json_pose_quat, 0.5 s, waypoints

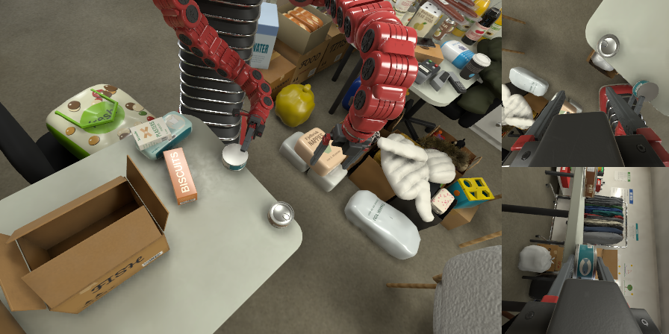R 483 155 763, 97 -26 -1, 1 0 100, 40. L 606 375 947, 0 0 -100, 0 -100 0, 80. Camera 1006 83 1531, -52 11 -85, -5 99 16
{"right": {"position": [0.483, 0.155, 0.763], "rotation": [0.560, 0.562, 0.432, 0.429], "gripper": 0.040}, "left": {"position": [0.606, 0.375, 0.947], "rotation": [0.001, 1.000, 0.000, -0.002], "gripper": 0.080}}

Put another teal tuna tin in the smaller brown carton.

{"right": {"position": [0.511, 0.139, 0.858], "rotation": [0.557, 0.598, 0.372, 0.440], "gripper": 0.030}, "left": {"position": [0.606, 0.374, 0.948], "rotation": [0.001, 1.000, 0.000, -0.001]}}
